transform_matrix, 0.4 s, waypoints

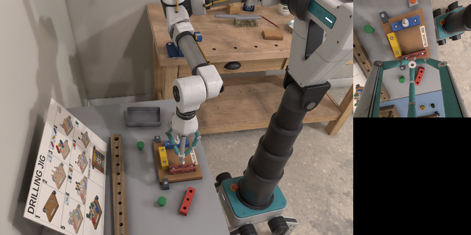R 443 52 121, 0 0 -100, -65 76 0, 18, tips 0 -15 199, 13 8 199, -13 7 199. Camera 660 639 944, -21 -67 -72, -97 25 5
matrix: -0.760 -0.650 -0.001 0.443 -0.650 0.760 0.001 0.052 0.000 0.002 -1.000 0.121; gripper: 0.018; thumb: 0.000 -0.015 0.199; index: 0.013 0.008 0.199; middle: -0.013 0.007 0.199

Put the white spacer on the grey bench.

matrix: -0.754 -0.657 -0.004 0.523 -0.657 0.754 -0.002 0.041 0.004 0.001 -1.000 0.091; gripper: 0.002; thumb: 0.000 -0.012 0.197; index: 0.008 0.004 0.197; middle: -0.009 0.005 0.198
